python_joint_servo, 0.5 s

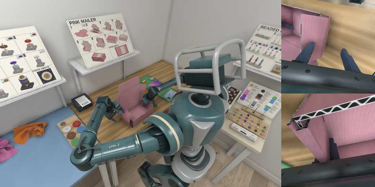R joints 72 32 -94 110 50 -78 80, 454 -82 819, 36 3 -93, -7 100 0, 9. L joints 67 65 -69 115 98 -74 50, 409 201 924, 3 -43 -90, -6 90 -44, 69. Torso joints 368. Base. Camera -138 529 1663, 55 -52 -65, -65 -76 5
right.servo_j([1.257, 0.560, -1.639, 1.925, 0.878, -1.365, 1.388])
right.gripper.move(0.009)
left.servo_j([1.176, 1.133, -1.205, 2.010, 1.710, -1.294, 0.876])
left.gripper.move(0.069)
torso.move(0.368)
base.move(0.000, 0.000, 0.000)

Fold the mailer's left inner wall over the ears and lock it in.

right.servo_j([1.251, 0.557, -1.646, 1.929, 0.857, -1.360, 1.401])
right.gripper.move(0.004)
left.servo_j([1.165, 0.993, -1.264, 2.005, 1.646, -1.171, 0.988])
left.gripper.move(0.070)
torso.move(0.367)
